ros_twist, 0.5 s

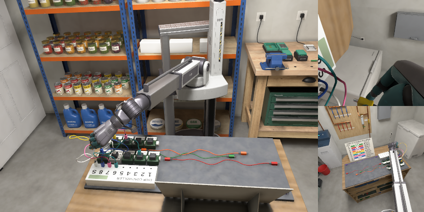R 769 -598 180, -29 -76 -58, 94 -35 0, 0, tips 16 40 122, 16 62 122, 7 33 70, -8 29 63, -17 31 56. Base. Camera 1678 -334 925, -84 4 -54, 9 99 -7

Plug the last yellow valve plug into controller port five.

twist: {linear: {x: 0.051, y: 0.200, z: -0.087}, angular: {x: -0.02, y: 0.01, z: 0.00}}
gripper: {position: 0.000}
thumb: {thumb_x: 0.008, thumb_y: 0.029, thumb_z: -0.022}
index: {index_x: 0.008, index_y: -0.032, index_z: -0.020}
middle: {middle_x: 0.000, middle_y: 0.000, middle_z: 0.000}
ring: {ring_x: 0.000, ring_y: 0.000, ring_z: 0.000}
little: {little_x: 0.001, little_y: 0.000, little_z: 0.002}
cmd_vel: {linear: {x: 0.000, y: 0.000}, angular: {z: 0.000}}
